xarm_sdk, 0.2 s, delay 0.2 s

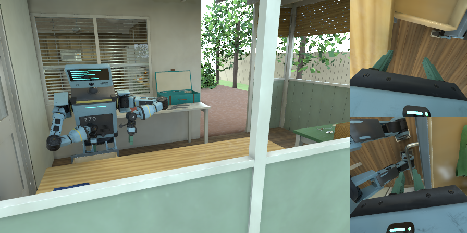R 141 -39 770, -12 1 -99, 99 0 -12, 22. L 344 240 873, 11 -11 -99, -99 0 -11, 80. Base. Camera 2086 32 1547, -91 31 -26, 32 95 -2
right.set_servo_cartesian([140.8, -38.9, 770.0, -173.1, -0.4, 89.7])
right.set_gripper_position(171)
left.set_servo_cartesian([344.2, 239.8, 872.6, -173.7, -6.2, -90.6])
left.set_gripper_position(616)
base.move(0.0, 0.0, 0.0)

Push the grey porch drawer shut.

right.set_servo_cartesian([138.5, -39.2, 742.8, -176.6, -0.6, 89.7])
left.set_servo_cartesian([344.1, 239.8, 872.5, -173.7, -6.2, -90.6])
base.move(0.1, 0.0, 0.0)
